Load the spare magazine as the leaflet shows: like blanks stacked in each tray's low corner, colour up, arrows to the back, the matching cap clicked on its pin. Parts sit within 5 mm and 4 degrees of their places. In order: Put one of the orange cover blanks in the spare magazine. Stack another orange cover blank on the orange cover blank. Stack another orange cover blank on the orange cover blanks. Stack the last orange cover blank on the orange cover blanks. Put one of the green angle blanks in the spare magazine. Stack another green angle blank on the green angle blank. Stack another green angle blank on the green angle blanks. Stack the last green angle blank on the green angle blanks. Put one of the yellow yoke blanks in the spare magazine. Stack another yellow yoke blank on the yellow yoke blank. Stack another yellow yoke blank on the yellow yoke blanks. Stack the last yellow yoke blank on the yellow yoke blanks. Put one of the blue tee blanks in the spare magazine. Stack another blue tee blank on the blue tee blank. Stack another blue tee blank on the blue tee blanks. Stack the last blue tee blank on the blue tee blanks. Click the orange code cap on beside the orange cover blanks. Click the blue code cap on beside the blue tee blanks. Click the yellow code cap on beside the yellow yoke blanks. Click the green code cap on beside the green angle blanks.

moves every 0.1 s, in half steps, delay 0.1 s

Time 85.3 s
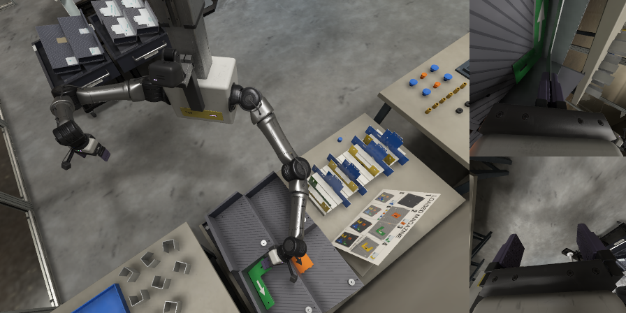C563 R331735374500600500402500520094e290717440 L503813271431565467436425485001e542774367

L498522500
L500508500
hold
hold
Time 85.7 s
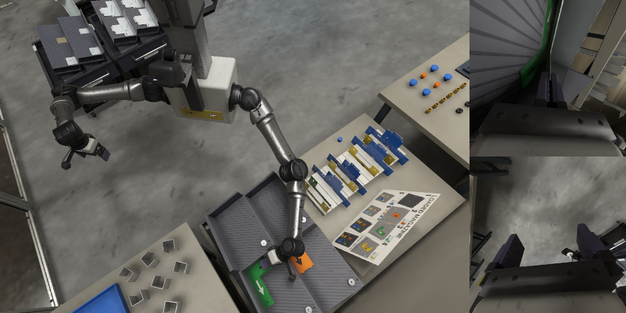C563 R331735375500600500402500520094e290717440 L502818271431564466437424485007e540776367

hold
hold
hold
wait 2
L519490510
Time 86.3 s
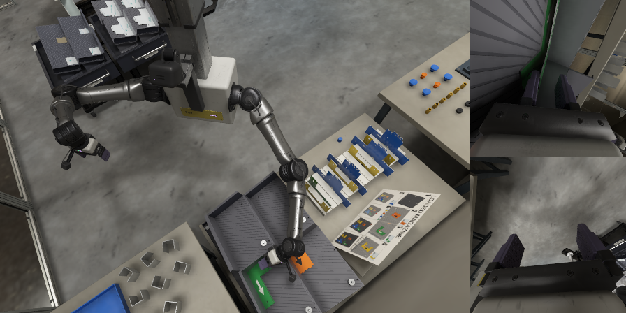C563 R331735375500600500402500520094e290717440 L502818271431564466437424485030e541777367

L538476521502500498487
L553446530e565470531
L551420530504500498500
L547402528504500496500
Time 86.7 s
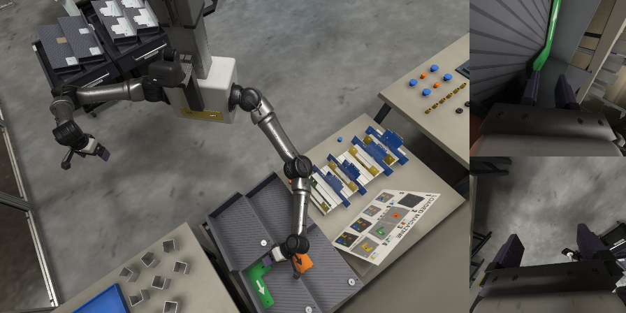C563 R331735375500600500402500520094e291718440 L509811276432565466436425484027e552772373

L541398529506500495500
L543402538507498493500
L550414550509498493500
L558446569511498489500
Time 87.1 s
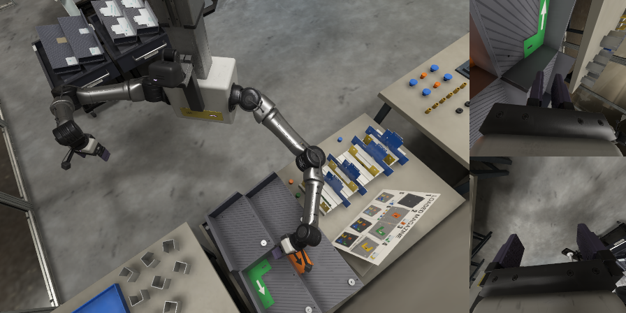C563 R331735374500600500402500520094e290718440 L517793281435569468434428481017e560764377

L562482587517496484500
L561512599519494482500
L559526601518494480500e559452573
L559532601520496480500e553444576
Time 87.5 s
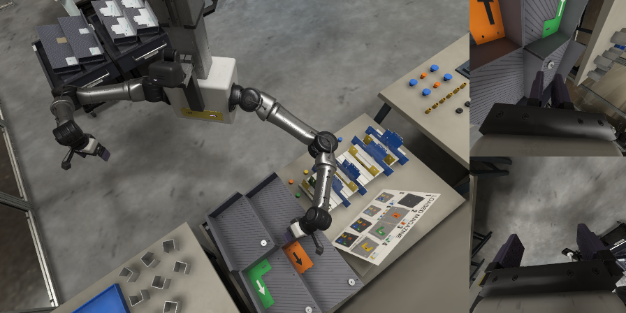C563 R331735375500600500402500520094e291718440 L531788300444579474427439470017e576753394

L561532601521496482500
L561532601521496482500
L559532601520494480500
L559530601520494480500
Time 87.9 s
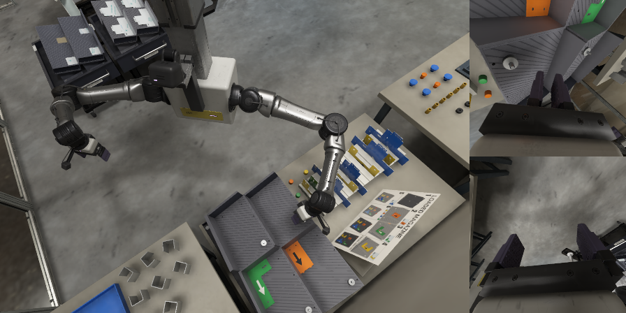C563 R331735375500600500402500520094e291718440 L543794321457589484421454460017e584740408

L559530601519496482500
L559530601519496482500
L559530601518494480500
L561528601520494480500
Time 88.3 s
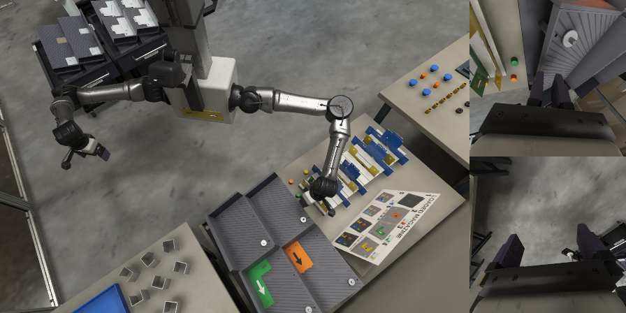C563 R331735375500600500402500520094e291718440 L553800339468594493418468453017e587730417

L559528599521494482500
L559528597519496482500
L554528594519496482500
L543524577515496485500
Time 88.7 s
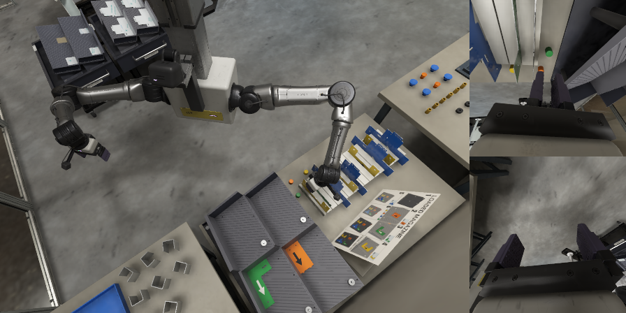C563 R331735375500600500402500520094e291718440 L567806362482598506417488446017e586715427

L531522554511496489500
L516514527
hold
hold
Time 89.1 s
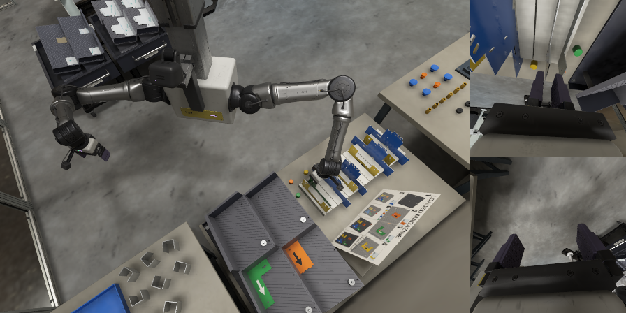C563 R331735375500600500402500520094e291718440 L572810372488599512417497444017e586712428

hold
L498516500
L498532500
L498542500502502500500
L498538498502502500483
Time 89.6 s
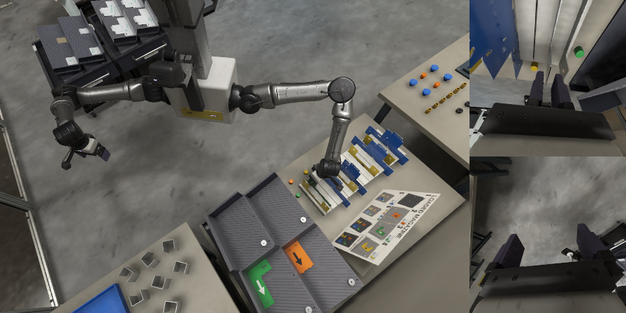C563 R331735375500600500402500520094e291718440 L572814372488598513417497444017e586715426

L498524500
L500510500
L500502500
hold
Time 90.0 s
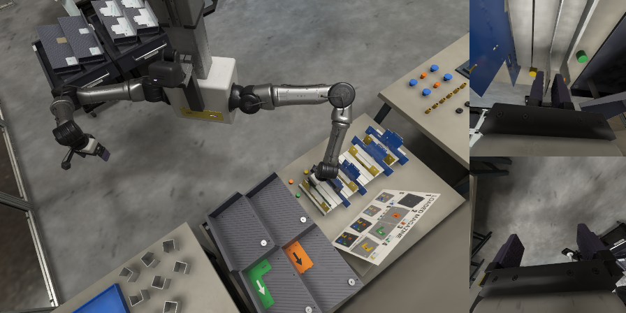C563 R331735375500600500402500520094e291718440 L572819372488598514417498445017e587717424

hold
L500500500
hold
hold
L500478500
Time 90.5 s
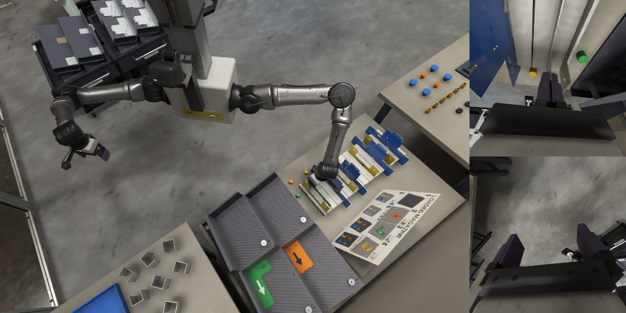C563 R331735375500600500402500520094e291718440 L572819372488598514417498444001e587717424

L502452500
L502428500e494460529
L502416500e493456535
L500402500e491452541
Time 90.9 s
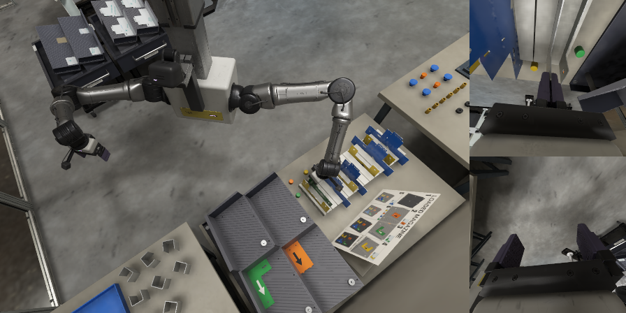C563 R331735375500600500402500520094e291718440 L572808372488598514417498444001e586710429

L500392498
L495390492498500502500
L488394479494500505500
L472410454491502509500
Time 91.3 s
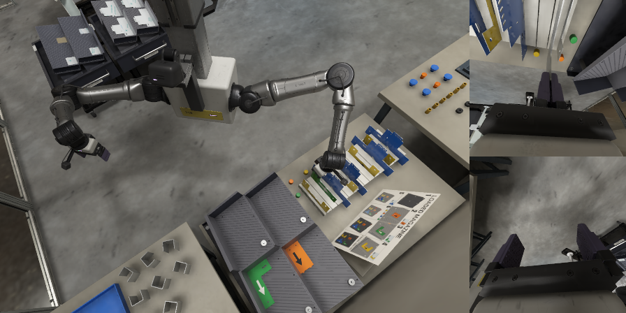C563 R331735375500600500402500520094e290717440 L571787371488598513417497444001e583701437

L458434429487504513500
L444468409483506517500
L439490401480506520500
L437504399480506520500
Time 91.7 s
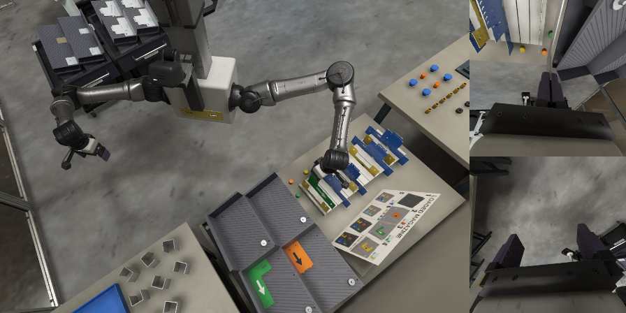C563 R331735375500600500402500520094e290717440 L562775356478598504416483448001e585709430

L437508397480506520500
L437510397480506520500
L437508397478506522500
L435508399478506522500
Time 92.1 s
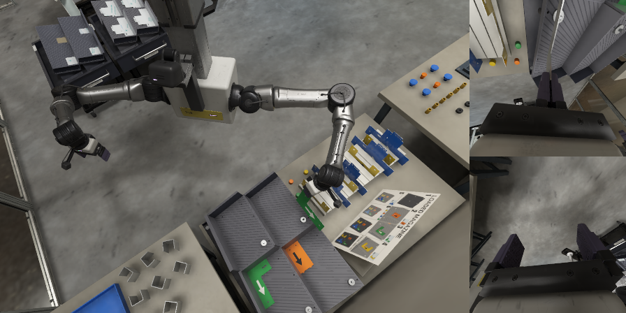C563 R331735375500600500402500520094e291717440 L549777335465593492418465455001e586728416

L435508399480506520500
L437508397480504520500
L437506395478504520500
L437508397478506520500
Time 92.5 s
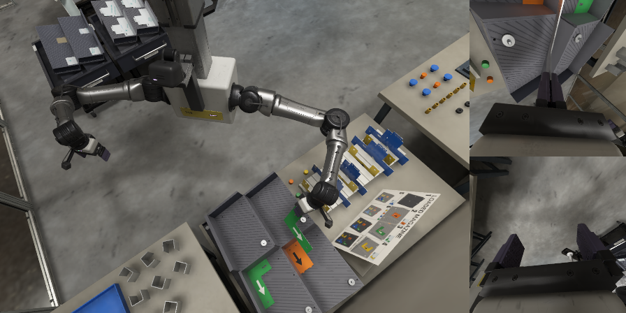C563 R331735375500600500402500520094e291717440 L538778317452586482422449463001e582744404

L437508399480506520500
L435510399480506520500
L435516401479504518500
L436532407481504516500
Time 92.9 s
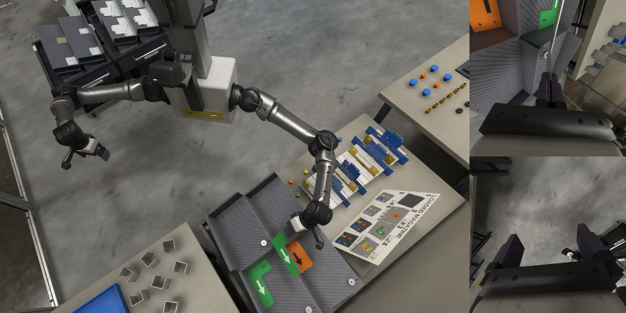C563 R331735375500600500402500520094e291717440 L525779297440575473429434475001e570759388

L439548417485504513500e431540440
L442568431489502509500e436536451
L447582442492500505500
L452594456
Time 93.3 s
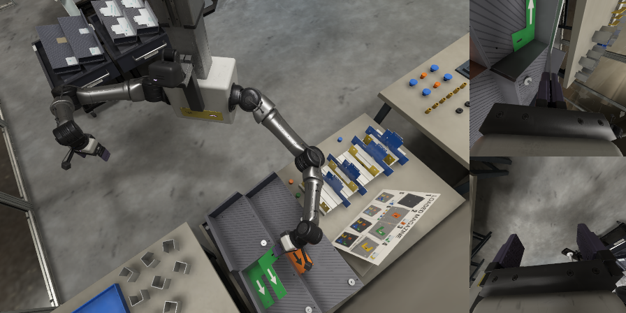C563 R331735374500600500402500520094e291717440 L512790278432565468436425484001e553770373

L457592466498500500500
L468578475
L476558480
L489532489
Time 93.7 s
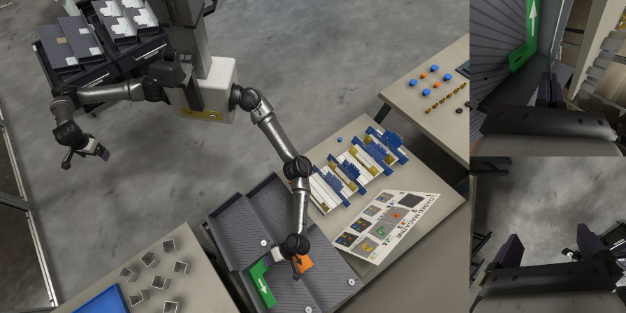C563 R331735375500600500402500520094e291717440 L504807272431565467436424485001e542776368

hold
hold
hold
L498516500
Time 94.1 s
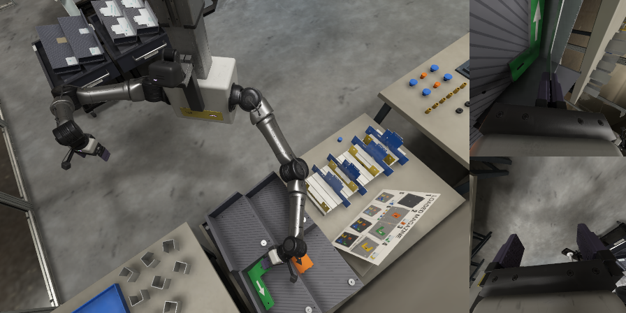C563 R331735375500600500402500520094e291717440 L503810271431565467436425485001e541776367

L496532500
L494542503
L496536502498498500529
L498524502
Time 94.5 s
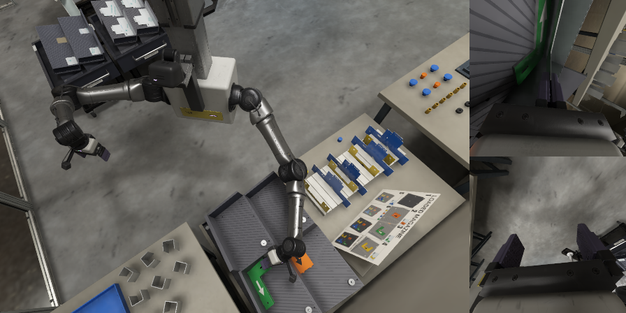C563 R331735375500600500402500520094e291718440 L502816271431565467436425485001e539779368

hold
hold
hold
hold
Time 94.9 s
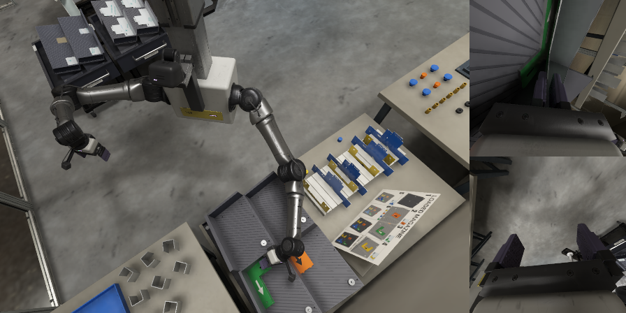C563 R331735374500600500402500520094e291717440 L502818271432565466436425485019e539780368

hold
hold
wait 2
L519490510
L540476523500500500487
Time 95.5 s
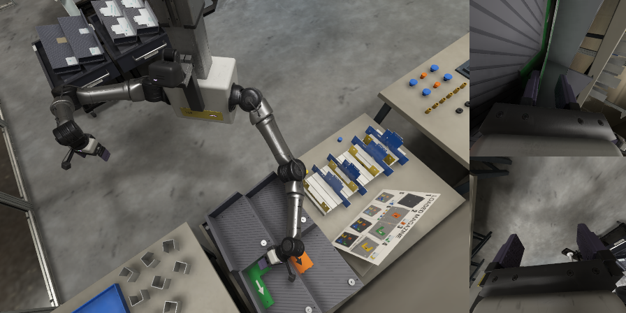C563 R331735375500600500402500520094e291718440 L502818271432565466436425485030e539780368

L559450535502500498500
L564428539504498496500
L568416542505498494500e578454539
L568422548509496489500
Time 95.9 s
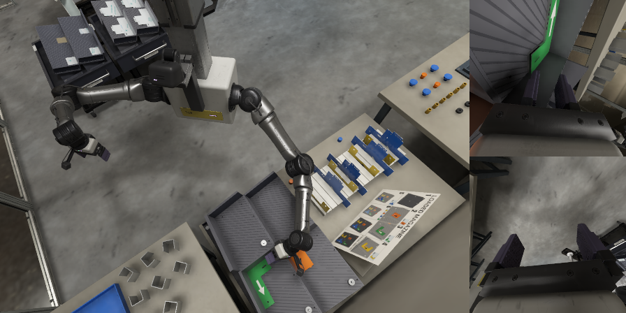C563 R331735375500600500402500520094e291717440 L513807278434567466435426483021e554774376

L577442560513494485500
L584464571514494479500
L591486578516492477500
L591500580518490474500
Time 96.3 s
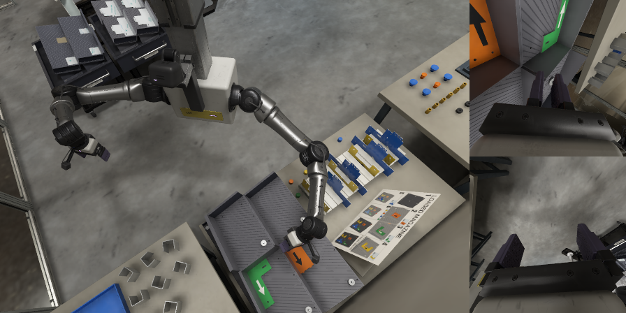C563 R331735374500600500402500520094e290717440 L527796289442575469428435476017e565766384

L593508582520490472500
L593508582520490472500
L593506582520490472500
L591506582520490472500
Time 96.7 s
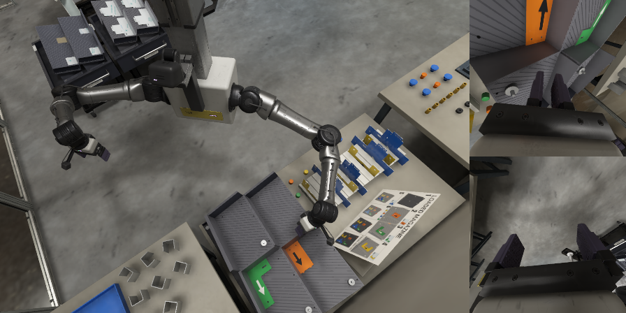C563 R331735375500600500402500520094e290717440 L546797306460588476420453463017e578755398

L591506582520490472500
L594506584520490474500
L594510584520490474500
L589516581518490472500
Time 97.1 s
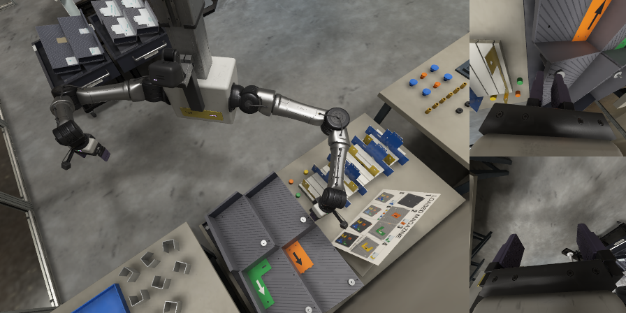C563 R331735375500600500402500520094e290717440 L565798323479597486416475452017e585740409

L576542570516492477500
L561564555514494481500
L535572533509496489500
L515558515
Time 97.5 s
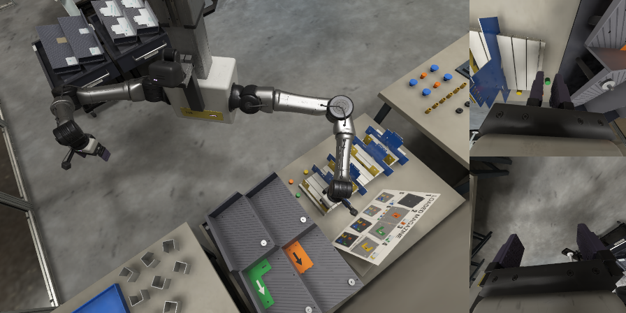C563 R331735375500600500402500520094e290717440 L581806337496600496417494445017e586730415

L504534504
hold
hold
hold
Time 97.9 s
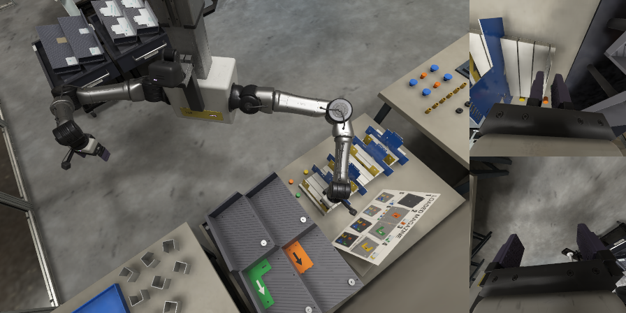C563 R331735375500600500402500520094e291717440 L583814339498600498417497444017e586733414

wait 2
L498520498
L498540498502500498500
L496550500
L496544500502500500483
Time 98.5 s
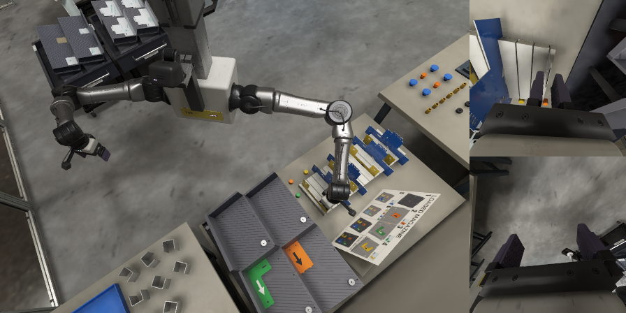C563 R331735375500600500402500520094e291717440 L582819339498600499417498444017e586737413

L498528500500500500500
L500514500
hold
hold
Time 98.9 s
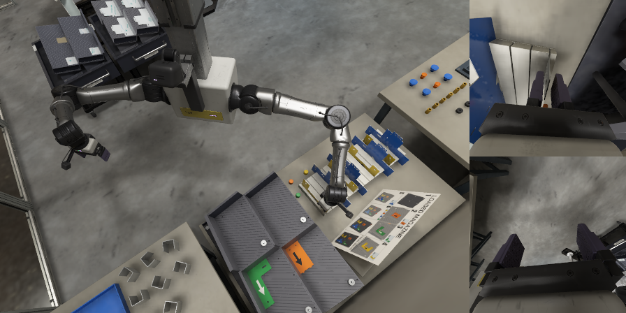C563 R331735375500600500402500520094e291717440 L582824339498600499417498444011e585740412

hold
hold
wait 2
L500478500
L500454500
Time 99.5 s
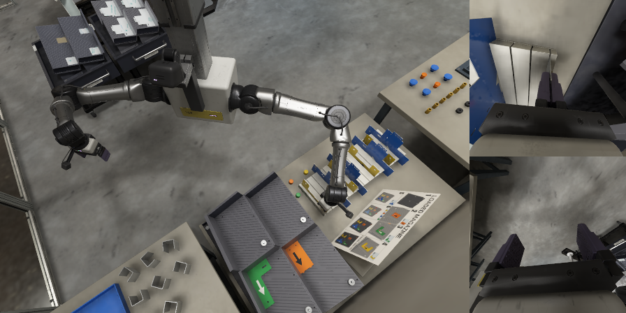C563 R331735375500600500402500520094e291717440 L582824339498600499417498444001e585740412

L502430500
L502418500
L500404498
L494396499498500502500
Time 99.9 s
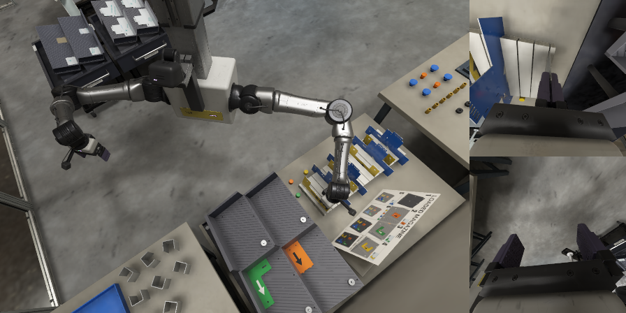C563 R331735375500600500402500520094e291717440 L582810339499600498417498444001e586729415

L474396496495502506500e502456526
L449406496489504513500
L421430493482506520500
L401456491478506524500
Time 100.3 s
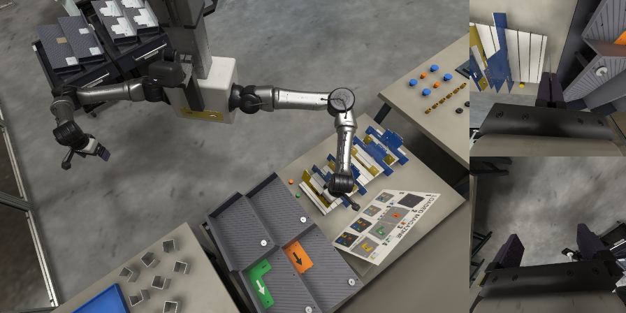C563 R331735375500600500402500520094e291718440 L577791339494600494416492446001e587722419

L389478490474508526500
L385488490474508528500
L385492490474508528500
L385494490474508528500
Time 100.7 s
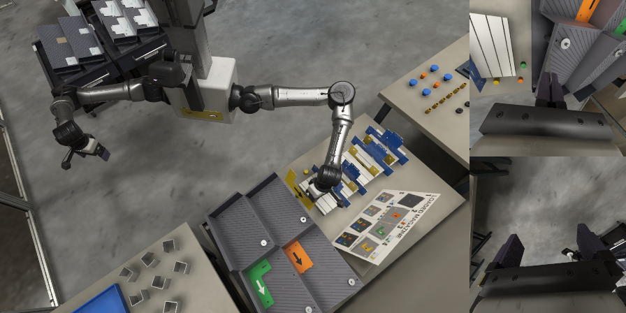C563 R331735375500600500402500520094e291718440 L553785336475594476418466454001e587719423

L387496488472510528500
L391504487473510530500
L402526482472510528500
L418552479474508528500
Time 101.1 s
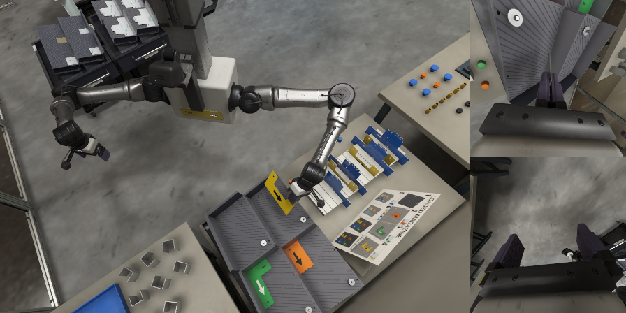C563 R331735375500600500402500520094e291717440 L533784334458583463423446466001e587722422

L444576477478506524500
L470588477483506517500
L490580479489504511500
L499562484493502509500
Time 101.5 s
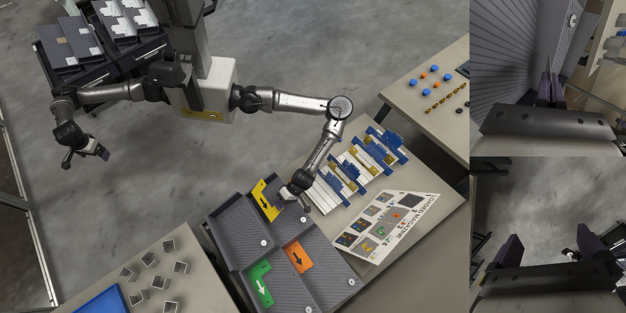C563 R331735375500600500402500520094e291717440 L521798330444568453431430480001e586733415

L501534492
L500512498
hold
hold
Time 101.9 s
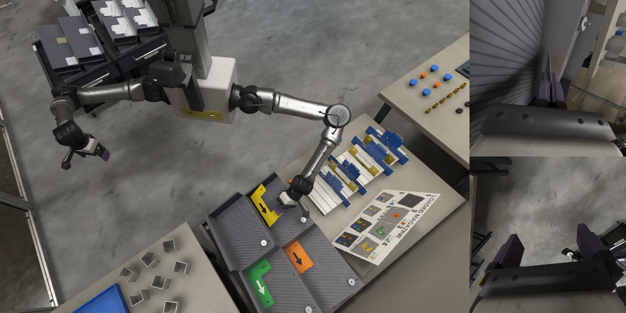C563 R331735375500600500402500520094e291717440 L521806328441565451434427483001e586739412

L498516500
L496532502500500502500
L494542503
L494536503500500502529
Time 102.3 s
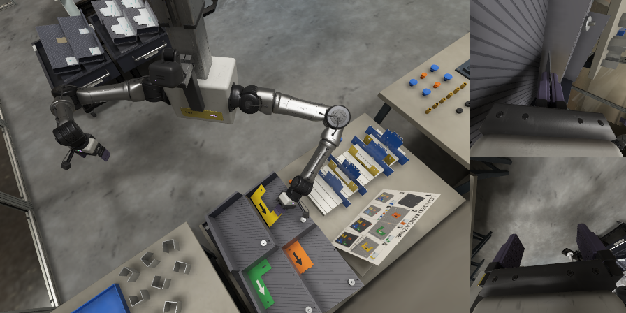C563 R331735375500600500402500520094e291718440 L520810328441564451434427483001e585742411

L498524500
hold
hold
hold
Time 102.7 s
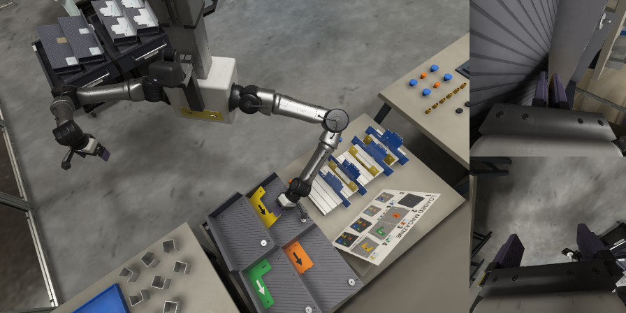C563 R331735375500600500402500520094e291717440 L520814328441564451435426483012e585744411

hold
hold
hold
L517490511
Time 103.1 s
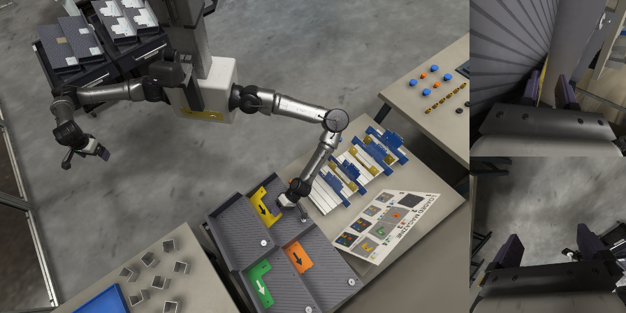C563 R331735375500600500402500520094e291718440 L520814328441564451435426483030e585744411

L536478521500500500487
L555458533502500498500
L562440539506500497500
L564426539508500495500
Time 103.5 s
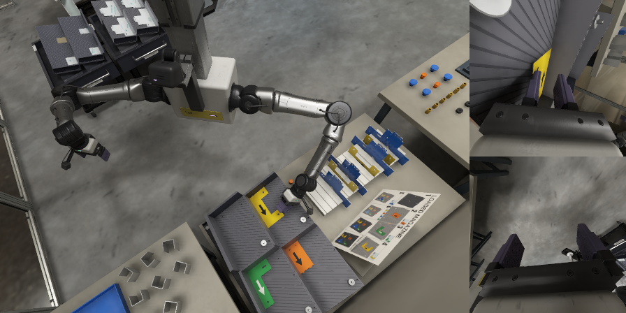C563 R331735375500600500402500520094e291718440 L528808333441565452434427482021e586736414

L563422537510500495500
L576436538513498491500
L590454538517498488500
L601480535523498484500
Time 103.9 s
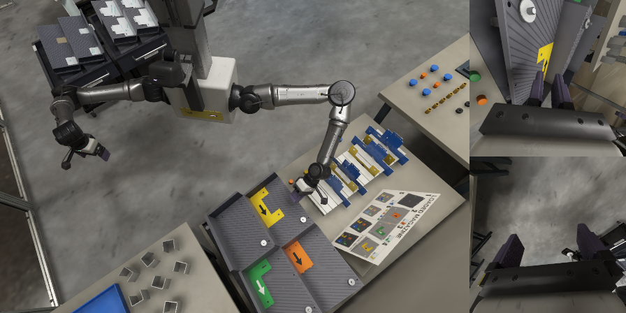C563 R331735375500600500402500520094e291718440 L545793342446573458430433475017e586714427

L607498533525498482500
L609510531527496482500
L611512531529496481500
L611512531529496481500
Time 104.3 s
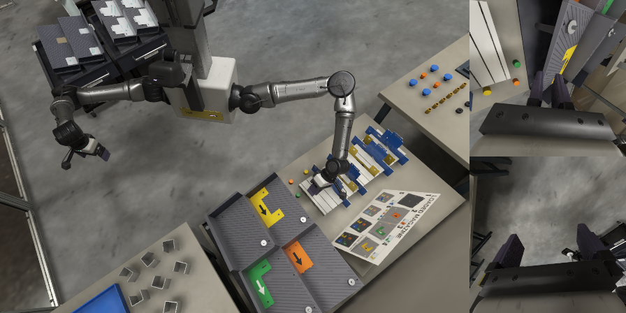C563 R331735375500600500402500520094e291718440 L567794349457585471423448462017e585708429

L611512531526496480500
L611514531526496480500
L611514531528496479500e496498474
L611514531528496479500
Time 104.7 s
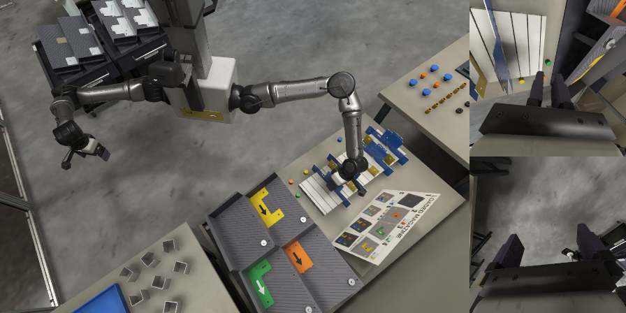C563 R331735375500600500402500520094e291717440 L590796355469594487419467452017e584707426

L611514531528496479500
L611520531526496480500
L607528529527496482500
L588552524523498484500
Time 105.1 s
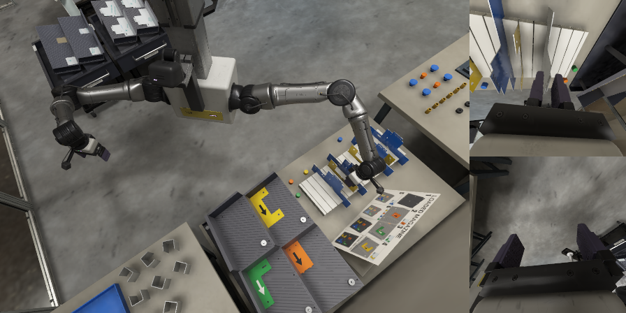C563 R331735375500600500402500520094e291717440 L609798361480598503417485446017e584710422

L566572518517498486500
L537576513
L517562507504500496500
L504536502
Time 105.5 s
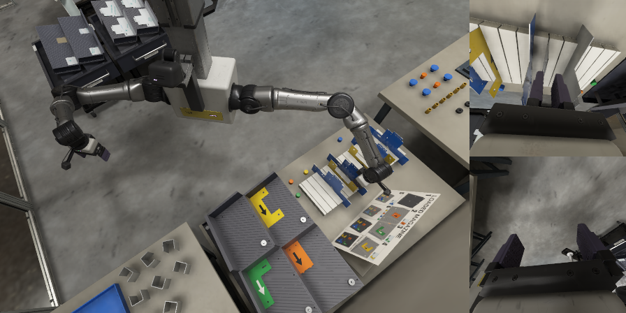C563 R331735375500600500402500520094e290717440 L621811364487598512417496444017e586724416

L500514498
hold
hold
L500520500
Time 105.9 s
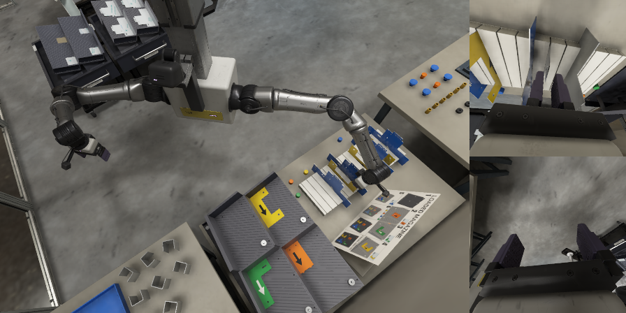C563 R331735374500600500402500520094e291717440 L621814364488598513417497444017e586727416

L502538498
L500550498
L500544498500500498483
L500528500
